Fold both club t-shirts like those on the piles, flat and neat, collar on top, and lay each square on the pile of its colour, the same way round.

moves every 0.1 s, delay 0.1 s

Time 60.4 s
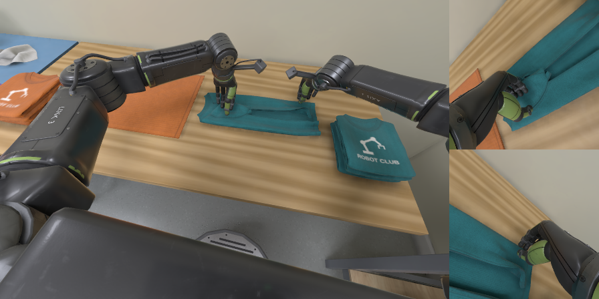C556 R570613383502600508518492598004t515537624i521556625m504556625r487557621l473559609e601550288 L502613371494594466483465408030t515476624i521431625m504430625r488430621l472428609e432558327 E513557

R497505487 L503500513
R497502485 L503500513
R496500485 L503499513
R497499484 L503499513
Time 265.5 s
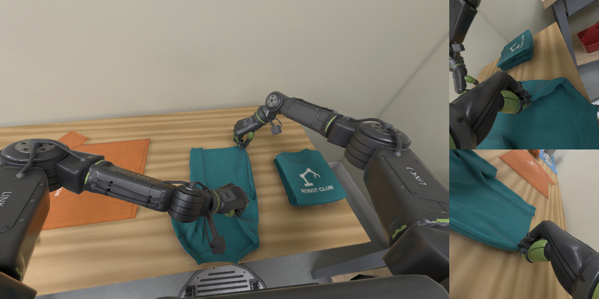C549 R516635370500600500400500499000t515538625i522552626m504550627r487547622l472549609e580571312 L507635302509599505414511450000t515461625i523451625m503453626r487453622l472451609e409570298 E495550

R490492498500500493500 L488495498503503496500
R486492498500500492500 L484495497503503495500
R483493498500500491500 L482496497503504494500e474497483
R483495498500500490500 L482498497503504493500e473498480
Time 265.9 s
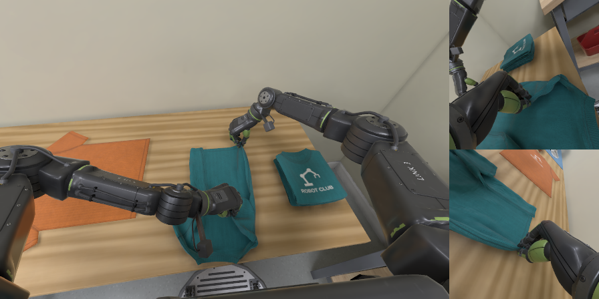C549 R512633370509600500400509499000t515538625i522552626m504550627r487547622l472549609e576568314 L503633301515598508413517453000t515461625i523451625m503453626r487453622l472451609e401570294 E495550

R482497497500500490500 L482499497503504493500e473500478
R481499497501500491500 L481501497503504493500e474502475
R480503497501500491500 L481503497503504493500e476503474
R479504497500500490500 L481505498503503493500e478504473
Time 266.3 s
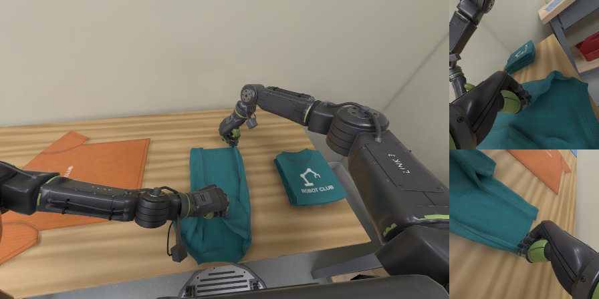C549 R505632369524597500403524499000t515538625i522552626m504550627r487547622l472549609e567564318 L496633301526596512413528460000t515461625i523451625m503453626r487453622l472451609e390570284 E495550

R479508497500500490500 L481508498503503494500
R481511498500500492500 L483509499503503494500
R485513497500500494500 L486509498502503495500
R490510498501500496500 L490507499501502496500
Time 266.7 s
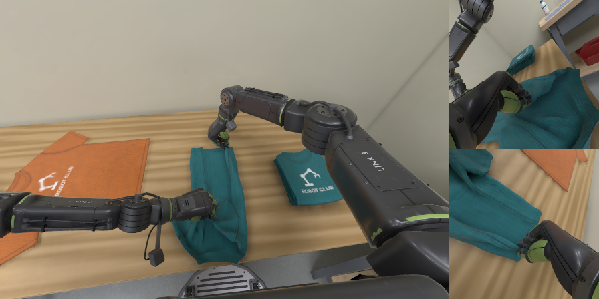C549 R497636369537593500407537499000t515538625i522551626m504550627r487547622l472549609e552564319 L488636300536592515414539465000t515461625i523451625m503453626r487453622l472451609e382573273 E495550

R495506498501500498500 L494504499501501498500
R499503499 L498501499501501499500
R500500499
hold
